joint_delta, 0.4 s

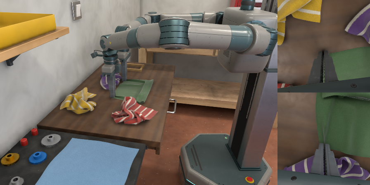R joints 89 14 -92 80 -90 87 -103, 668 -24 823, -1 0 -100, 21 98 0, 3. L joints 101 25 -114 76 105 -74 35, 716 179 823, -1 0 -100, -21 -98 0, 4. Torso joints 593. Base. Camera 594 1177 1333, -1 -89 -45, -100 1 1

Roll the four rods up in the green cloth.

R499499501500499496501497 L499498500501499501504496
